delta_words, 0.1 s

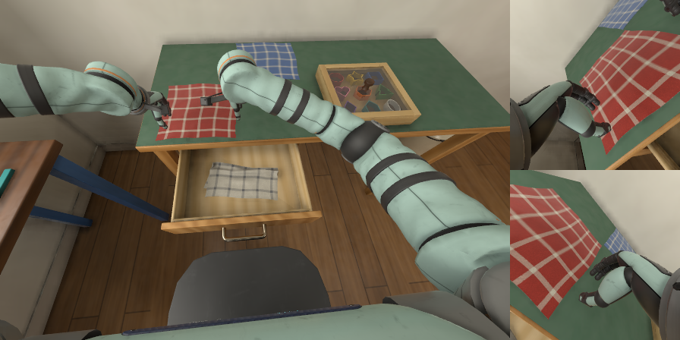R -45 403 405, 1 100 -2, -8 2 100, 35, tips 13 15 104, 18 63 105, 4 64 105. L -256 405 370, 0 100 -1, 9 -1 -100, 36, tips 13 -15 104, 18 -64 106, 4 -64 105. Base. Head -5 50. Camera 1256, 2 89 45, 100 -2 0

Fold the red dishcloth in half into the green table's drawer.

R left 17 down 4 away 23 tipaway 1 open 1t499499500i500500500m500500500 L left 9 down 3 away 31 tipaway 0i500500500m500500500
